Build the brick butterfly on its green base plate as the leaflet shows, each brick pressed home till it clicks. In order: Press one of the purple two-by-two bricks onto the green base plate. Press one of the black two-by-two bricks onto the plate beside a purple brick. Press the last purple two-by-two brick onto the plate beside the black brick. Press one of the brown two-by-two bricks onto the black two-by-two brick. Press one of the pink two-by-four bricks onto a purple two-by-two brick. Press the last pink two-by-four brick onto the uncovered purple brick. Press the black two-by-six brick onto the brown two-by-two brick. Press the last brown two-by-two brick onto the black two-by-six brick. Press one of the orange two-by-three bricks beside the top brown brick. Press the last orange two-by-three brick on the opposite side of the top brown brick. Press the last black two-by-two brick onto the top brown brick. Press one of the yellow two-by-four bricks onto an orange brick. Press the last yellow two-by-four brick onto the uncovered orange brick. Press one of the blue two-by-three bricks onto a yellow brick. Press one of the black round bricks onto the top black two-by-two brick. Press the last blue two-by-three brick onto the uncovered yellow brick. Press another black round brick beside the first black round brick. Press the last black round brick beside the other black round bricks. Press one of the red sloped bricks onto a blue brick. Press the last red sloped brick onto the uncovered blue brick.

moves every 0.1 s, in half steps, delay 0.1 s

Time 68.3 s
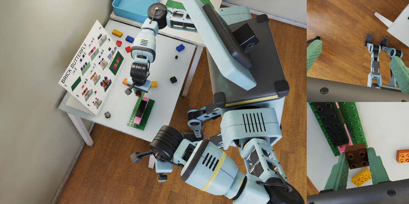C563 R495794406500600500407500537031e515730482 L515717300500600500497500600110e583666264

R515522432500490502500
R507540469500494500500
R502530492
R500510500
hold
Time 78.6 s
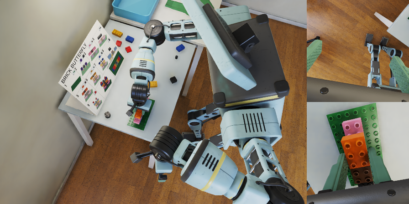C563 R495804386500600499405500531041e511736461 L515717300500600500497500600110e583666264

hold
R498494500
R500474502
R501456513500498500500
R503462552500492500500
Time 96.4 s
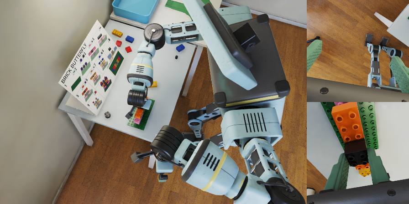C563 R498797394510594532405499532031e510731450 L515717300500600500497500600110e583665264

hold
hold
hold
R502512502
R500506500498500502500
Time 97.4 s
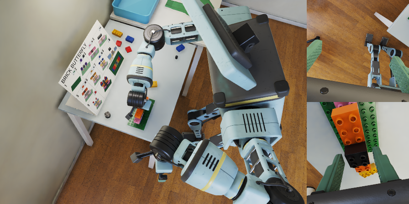C563 R498799395511594533405500532047e510732449 L515717300500600500497500600110e583666264

R500494500
R501472504
R505454513498506500500
R519468545493530503500e497480571
R530498578486552507503
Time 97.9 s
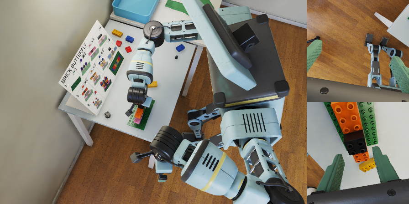C563 R499793397512595530407500537047e510729452 L515717299500600500497500600110e584666264

R534518596483562511500
R536528596483564513500
R535534592487564514500
R533540591489564514500
R530546588490564516500
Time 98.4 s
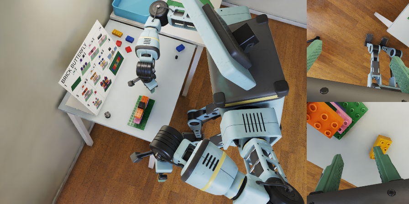C563 R508799422512599509443500582050e517731488 L515717300500600500497500600110e584666264

R527550584492562517500
R519550562495552515500
R510546537497540512500
R503530515501522506500
Re500498500
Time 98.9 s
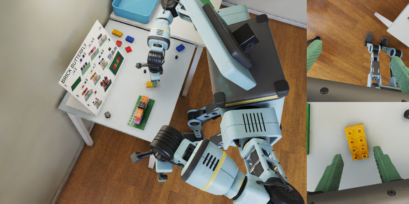C563 R513811439500600500487500599050e533737510 L515717300500600500497500600110e584666264

hold
hold
R500508500
R500516500
R500526500
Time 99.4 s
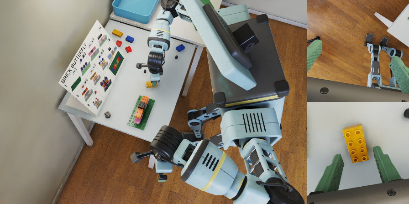C563 R513812438500600500488500599050e533737510 L515717300500600500497500600110e583666264

R500532500
R500528500
R500520500500498500468
R500512500
hold
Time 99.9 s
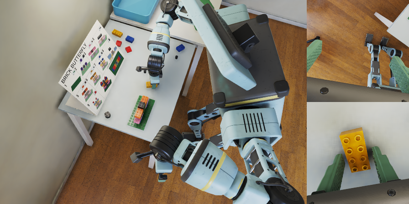C563 R513820439500600501487499599038e533741509 L515717300500600500497500600110e583666264

hold
R500494500
R500470498
R497444493498496500500
R489422475500476500500
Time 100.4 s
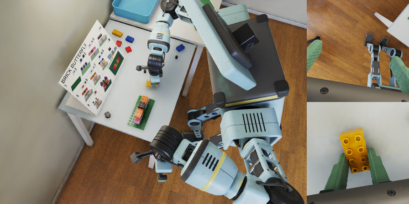C563 R513815438500600500487500599031e533740509 L515717300500600500497500600110e583666264

R482408451500456500500e458454466
R475414427500448498500e443454443
R468430411500446498500e439464423
R464444400500446500500
R465452396500446500500
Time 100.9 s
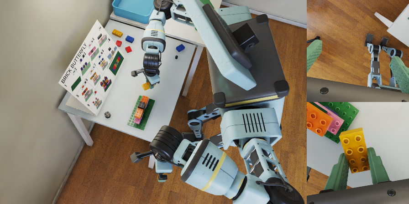C563 R507794421500600500447500585031e522730498 L515717300500600500497500600110e583666264

R464460394500446500500
R462468391498446502500
R463480390498446502500
R463494396500448500500
R475520429500460500500
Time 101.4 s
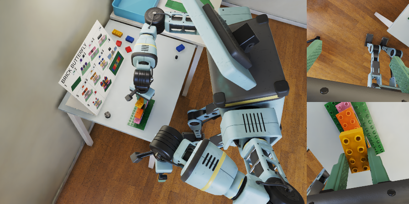C563 R497786391500600500412500547031e511725470 L515717300500600499497501600110e583666264

R487542466498474502500
R495536493498488502500
hold
hold
R500500500500500500500
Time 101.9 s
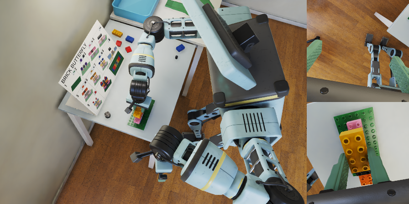C563 R494791384500600500405500532031e510729459 L515717300500600500497500600110e583666264

R500502500
R500506500
R500512502
R500518502
R500520502
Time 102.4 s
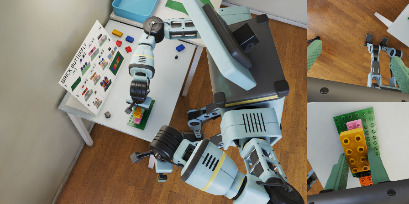C563 R494793384500600500405500532031e510729459 L515717300500600500497500600110e583666264

R502518502
R502516502
R500514500
R500514500
R502514502
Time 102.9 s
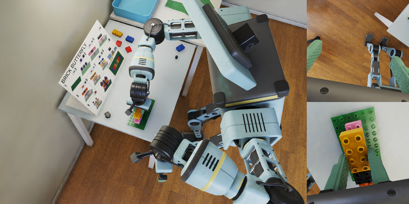C563 R494798384500600500405500532031e511732459 L515717300500600500497500600110e583666264

R501516504
R503522505
R503526507
hold
R503524507
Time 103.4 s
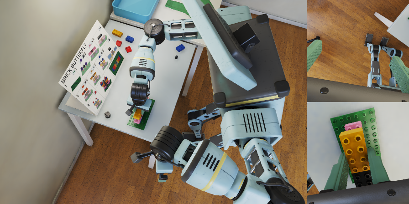C563 R494799384499600499405499532031e511733459 L515717300500600500497500600110e583666264

hold
R503524507501502496500
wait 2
R503514505
R502506502500502498500
R502504502e498494498
R502502500500500498516
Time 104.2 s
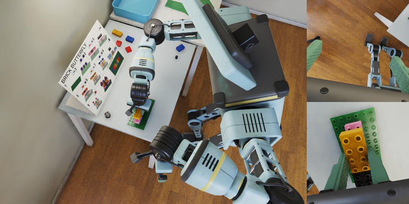C563 R494799384500600500405500532031e511733459 L515717300500600500497500600110e583666264

hold
hold
hold
R500496502
R499476504
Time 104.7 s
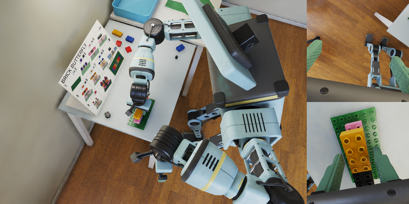C563 R494799385500600500405500532047e510732459 L515717300500600500497500600110e584666264

R501454515500504500500
R505460554498516502500
R508478594498530502503
R504492613498536502500
R499500616498536502500
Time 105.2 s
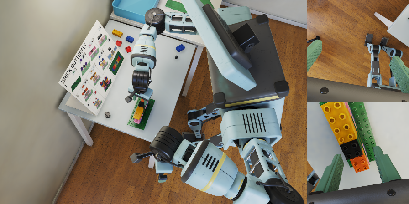C563 R495791399499600499411500546050e511728471 L515717300500600500497500600110e583666264

R497504616498536502500
R493506615498536502500
R489508616498536502500e555494596
R485510615498536502500e559490588
R481510615498536502500
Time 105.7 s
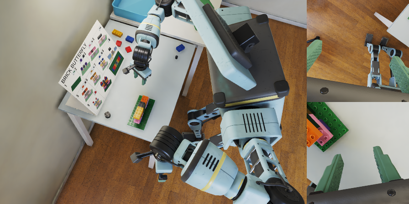C563 R493792431496600496432500573050e524727501 L515717300500600500497500600110e584666264

R479510614500536502500
R475510613500536502500
R473512613499536504500
R469512612499536504500
R466514611499538504500
